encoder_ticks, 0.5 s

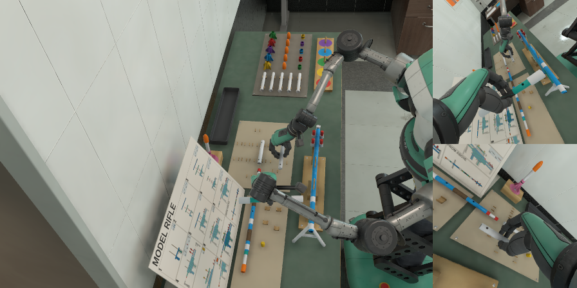R joints 112 42 -122 108 -122 58 -95, 536 -140 866, -7 0 -100, 99 -10 -7, 11, tips 15 34 124, 24 60 126, 6 60 125, -9 40 59, -20 36 57. L joints 88 37 -48 62 100 -102 -60, 573 216 1077, 0 1 -100, -1 100 1, 11, tips 15 -31 124, 23 -58 125, 6 -57 126, -9 -40 61, -20 -38 57. Torso joints 239. Base. Camera 540 981 2188, 15 -66 -74, -99 -9 -12
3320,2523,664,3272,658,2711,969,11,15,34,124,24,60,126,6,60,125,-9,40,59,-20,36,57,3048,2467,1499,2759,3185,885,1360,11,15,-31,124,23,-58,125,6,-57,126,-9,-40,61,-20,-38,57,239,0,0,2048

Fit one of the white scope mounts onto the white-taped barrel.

3440,2466,742,3377,770,2850,1038,0,16,48,120,23,55,124,6,54,123,-10,40,58,-19,35,59,3050,2466,1499,2758,3185,884,1362,0,16,-42,121,23,-54,124,6,-51,123,-10,-40,60,-20,-38,56,238,0,0,2048
